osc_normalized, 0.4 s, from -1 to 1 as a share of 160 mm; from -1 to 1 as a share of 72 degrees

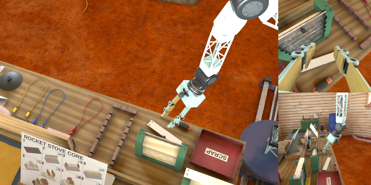R 714 420 203, 37 41 -83, 71 -70 -3, 59. Base. Camera 539 1312 1822, 20 -51 -84, -93 -36 0

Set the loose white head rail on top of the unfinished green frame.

[0.013, -0.086, -0.094, -0.008, 0.011, -0.225, 0.33, 0.000, 0.000, 0.000]
